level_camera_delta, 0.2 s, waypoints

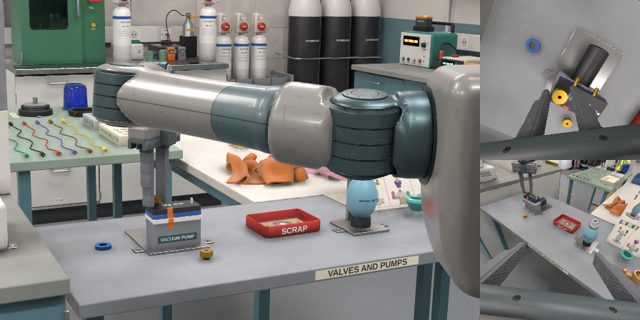R 474 292 1551, -74 51 44, 53 3 85, 128. L -175 454 1660, 0 100 0, 48 0 88, 38. Base. Camera 568, 0 22 98, 100 -2 0

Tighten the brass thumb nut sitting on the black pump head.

R500500500500500500500 L500500500500425500500 B500500500
